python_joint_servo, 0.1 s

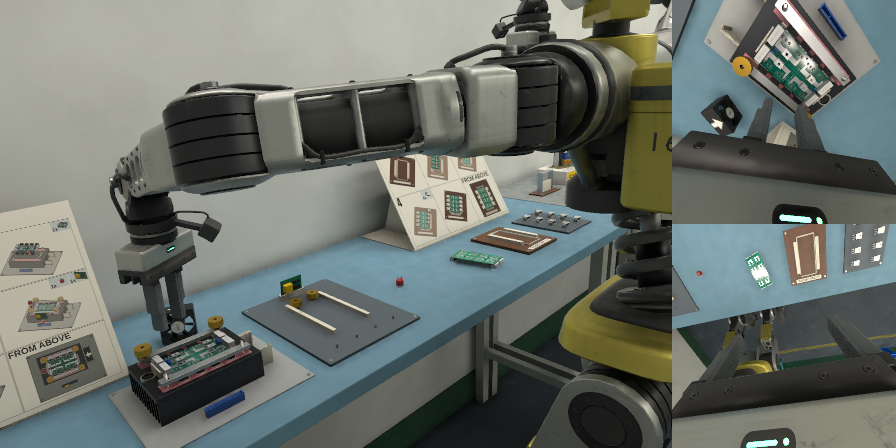R joints -6 120 33 123 -51 93 -136, 298 -286 362, 0 0 -100, 0 -100 0, 110. L joints 89 70 -102 80 92 -77 38, 449 468 106, 0 0 -100, -48 88 0, 31. Torso joints 432. Base. Camera -232 709 428, 73 -62 -28, -66 -75 -7
right.servo_j([-0.099, 2.091, 0.579, 2.141, -0.891, 1.632, -2.368])
right.gripper.move(0.110)
left.servo_j([1.557, 1.229, -1.789, 1.405, 1.600, -1.341, 0.669])
left.gripper.move(0.031)
torso.move(0.432)
base.move(0.000, 0.000, 0.000)

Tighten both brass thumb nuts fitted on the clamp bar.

left.servo_j([1.581, 1.225, -1.828, 1.361, 1.621, -1.330, 1.087])
